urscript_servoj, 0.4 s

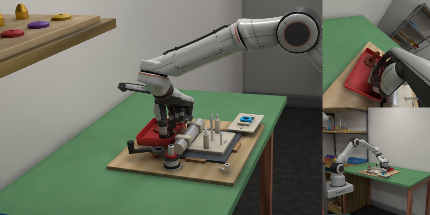R joints -12 39 74 -67 87 82, 740 -2 21, 1 -4 -100, 18 -98 4, 7, tips 24 46 154, 27 86 157, 9 63 91, -15 61 81, -32 59 73. Torso joints 324. Base. Camera -66 1254 659, 52 -78 -34, -84 -53 -6
servoj([-0.2097, 0.6801, 1.2989, -1.1614, 1.5128, 1.4247])
rq_move(241)
set_thumb([0.024, 0.046, 0.154])
set_index([0.027, 0.086, 0.157])
set_middle([0.009, 0.063, 0.091])
set_ring([-0.015, 0.061, 0.081])
set_little([-0.032, 0.059, 0.073])
set_torso([0.324])
set_base([0.000, 0.000, 0.0000])

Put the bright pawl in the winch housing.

servoj([-0.2105, 0.6718, 1.2956, -1.1631, 1.5239, 1.4130])
rq_move(239)
set_thumb([0.024, 0.045, 0.154])
set_index([0.025, 0.088, 0.157])
set_middle([0.009, 0.062, 0.104])
set_ring([-0.014, 0.058, 0.091])
set_little([-0.030, 0.056, 0.083])
